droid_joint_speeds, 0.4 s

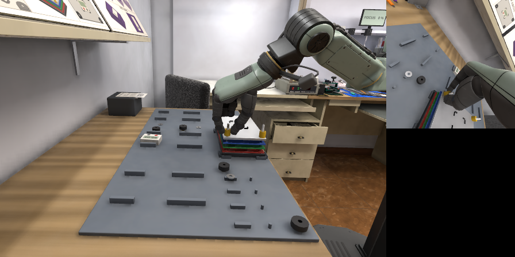R joints -33 6 105 -30 -81 18, 559 185 86, 6 -29 -96, 99 10 3, 1, tips 21 42 149, 21 72 151, 8 53 81, -13 50 71. Torso joints 709. Base. Camera 569 716 281, 14 -92 -36, -99 -16 3

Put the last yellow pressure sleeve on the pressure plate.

[0.00, 0.00, -0.02, 0.00, 0.01, 0.01, 1.00, 0.000, 0.000, 0.000, 0.001, -0.003, -0.001, 0.000, 0.000, 0.000, 0.000, 0.000, 0.000, 0.000, 0.000, 0.000, 0.000]
